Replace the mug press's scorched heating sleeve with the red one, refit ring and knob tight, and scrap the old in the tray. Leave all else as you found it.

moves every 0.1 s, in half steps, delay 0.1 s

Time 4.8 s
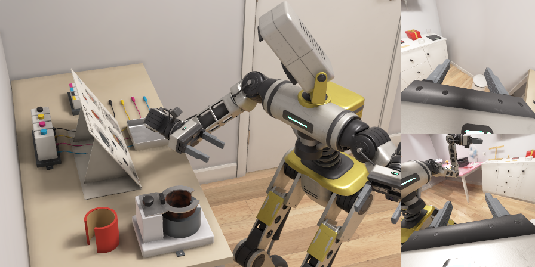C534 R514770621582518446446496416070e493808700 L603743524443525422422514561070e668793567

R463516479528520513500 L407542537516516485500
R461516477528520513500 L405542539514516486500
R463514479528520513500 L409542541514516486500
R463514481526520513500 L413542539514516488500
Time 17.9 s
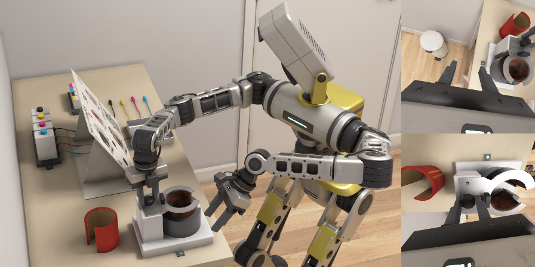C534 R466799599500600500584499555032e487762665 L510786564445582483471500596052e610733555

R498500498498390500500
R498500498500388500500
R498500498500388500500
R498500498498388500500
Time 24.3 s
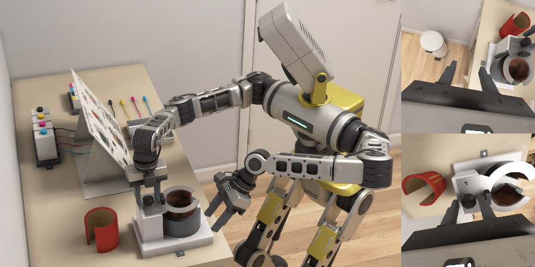C534 R465798599500600500594500533044e487763666 L510786564445582483471500596052e610733555

hold
R500500500500500500460
R500500500500500500460
R498500500500500500467
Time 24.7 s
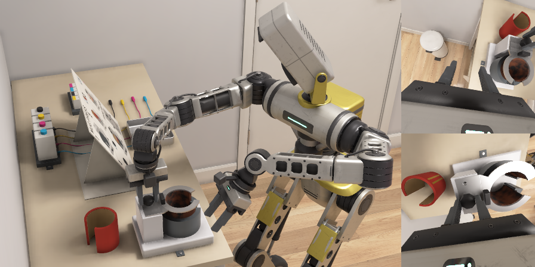C534 R466798599500600500594500533033e487763666 L510786564445582483471500596052e610733555

hold
R498500500500480500500
R498500500500446500500
R498500500500416500500
R498500498500400500500
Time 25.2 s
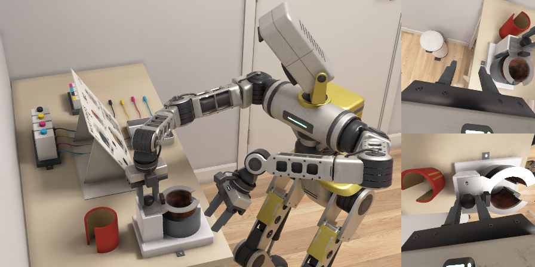C534 R466798599500600500587500549032e487763666 L510786564445582483471500596052e610733555

R498500498500392500500
R498500498500390500500
R498500498500388500500
R498500498500388500500
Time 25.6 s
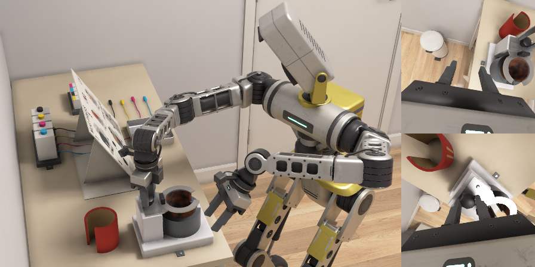C534 R466798600500600500529500596032e486761666 L510786564445582483471500596052e610733555

R498500498500388500500
R498500496500390500500
R498500496500390500500
R498500496500388500500
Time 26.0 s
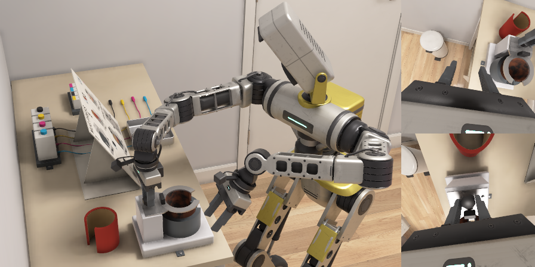C534 R466798600500600500451500587032e486760666 L510786564445582483471500596052e610733555

R498500496498388500500
R498500496498388500500
R498500494498388500500
R498500494498388500500
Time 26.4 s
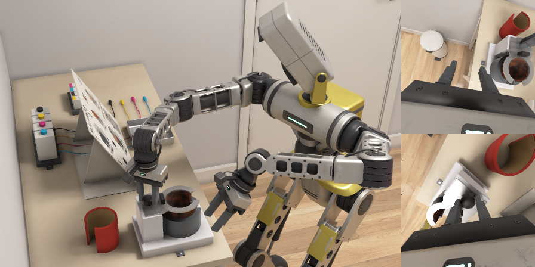C534 R466798600500600501403500525032e486759667 L510786564445582483471500596052e610733555

R500500494500388500500
R500500494500388498500
R500500494500388498500
R500500496500390498500
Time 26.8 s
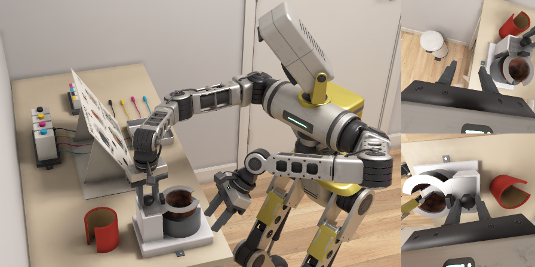C534 R465798600499600501415500447032e486759667 L510786564445582483471500596052e610733555

R502500496500390498500
R502500496500388498500
R502500496500388498500
R502500496500388498500
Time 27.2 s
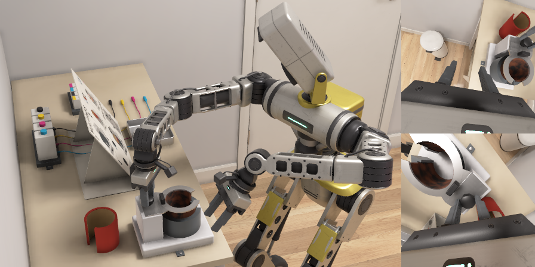C534 R465798600499600500479500402032e486758667 L510786564445582483471500596052e610733555

R502500498502388498500
R502500498500388500500
R502500498500394500500
R502500498502402500500
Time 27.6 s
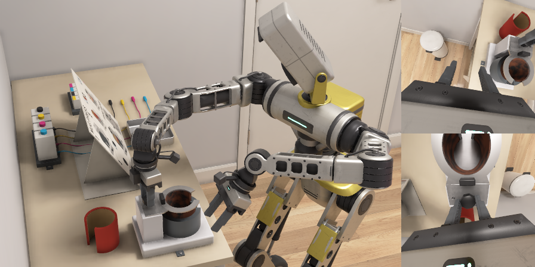C534 R465798600500600500557500418032e486757667 L510786564445582483471500596052e610733555

R500500498500428500500
R500500498500464500500
hold
hold
